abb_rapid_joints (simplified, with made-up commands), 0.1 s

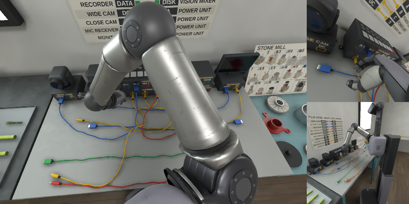R joints 129 3 27 108 92 57 -23, 495 -102 90, 14 6 -99, 40 -92 0, 30, tips 12 18 104, 20 60 105, 5 60 105, -8 34 56. Torso joints 825. Base. Head -34 56. Camera 110 -41 626, 46 -31 -83, -56 -83 0
MoveAbsJ [129.4,3.4,27.1,108.3,92.1,57.2,-23.5], v10, fine, tool0;
g_MoveTo 29.8;
Set_thumb [12.3,18.0,104.4];
Set_index [19.6,60.3,105.3];
Set_middle [5.1,60.4,105.4];
Set_ring [-8.2,33.6,55.5];
Set_torso [825.2];
Set_base [0.0,0.0,0.0];
Set_head [-34.1,56.0];

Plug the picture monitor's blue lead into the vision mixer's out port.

MoveAbsJ [126.7,3.9,25.1,105.5,81.5,49.0,-30.4], v150, fine, tool0;
g_MoveTo 29.6;
Set_thumb [12.4,18.3,104.4];
Set_index [18.8,60.2,105.2];
Set_middle [4.6,60.0,105.6];
Set_ring [-8.2,33.6,55.6];
Set_base [0.3,0.0,0.0];
